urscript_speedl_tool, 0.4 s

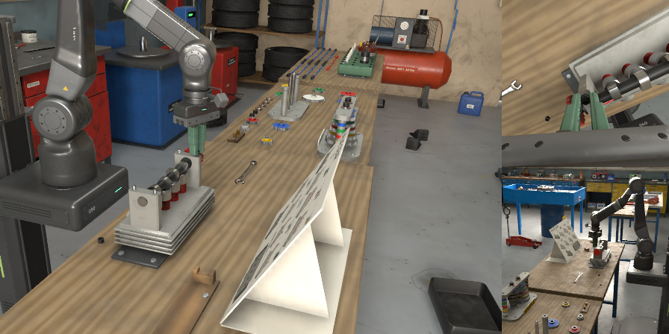R -112 416 1067, 0 100 1, -64 1 -77, 12. Base. Camera 1400, 2 40 92, 100 -5 0

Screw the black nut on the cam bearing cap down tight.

speedl(in_tool([0.001, 0.001, 0.000, 0.00, 0.00, 0.69]), a=5)
rq_move(255)
set_base([0.000, 0.000, 0.000])
